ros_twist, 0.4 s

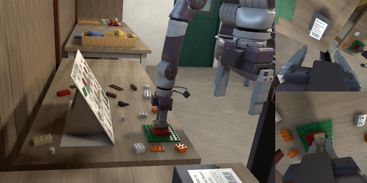R 349 -56 43, 1 0 -100, 7 -100 0, 30. L 278 363 321, 0 0 -100, 35 -94 0, 94. Base. Camera 560 877 525, -11 -93 -35, -99 9 7

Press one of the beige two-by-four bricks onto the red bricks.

right_twist: {linear: {x: 0.002, y: 0.000, z: 0.007}, angular: {x: 0.00, y: 0.00, z: 0.00}}
right_gripper: {position: 0.020}
left_twist: {linear: {x: 0.002, y: 0.000, z: -0.001}, angular: {x: 0.00, y: 0.00, z: 0.00}}
left_gripper: {position: 0.094}
cmd_vel: {linear: {x: 0.000, y: 0.000}, angular: {z: 0.000}}
